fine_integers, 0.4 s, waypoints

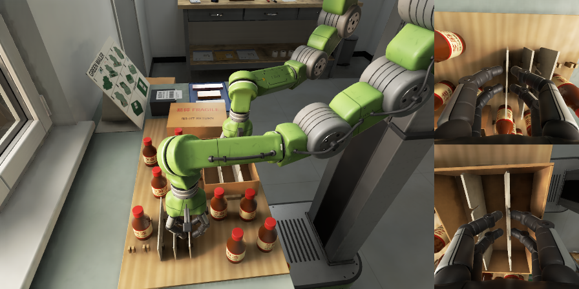R 394 -3 852, 5 1 -100, -100 1 -5, 12, tips 18 -14 146, 18 14 146, -18 14 147, -18 -14 146. L 557 267 853, 0 0 -100, 100 -1 0, 13, tips 18 14 146, 18 -15 147, -18 -14 146, -18 14 146. Base. Camera 538 655 1454, -10 -76 -64, -99 12 1
39441,-335,85202,-21823,22051,-430,1168,1844,-1383,14602,1842,1385,14638,-1842,1415,14650,-1842,-1386,14641,55725,26653,85319,-22297,-22110,17,1289,1842,1436,14650,1842,-1454,14675,-1842,-1422,14635,-1842,1393,14631,0,0,0

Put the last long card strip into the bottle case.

39598,-376,85248,-21821,22050,-429,562,1844,-1091,14602,1842,1006,14640,-1842,987,14653,-1842,-958,14644,55728,26657,85314,-22297,-22110,16,1295,1842,1422,14645,1842,-1461,14670,-1842,-1430,14631,-1842,1401,14627,-5,5,0
